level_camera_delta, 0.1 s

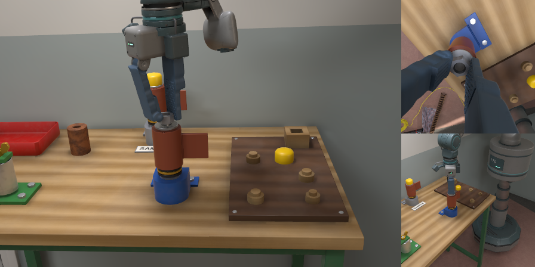R -62 252 701, 1 100 0, 81 -1 59, 23. Camera 399, -2 39 92, 100 5 0

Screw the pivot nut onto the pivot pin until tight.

R501501498499525501477
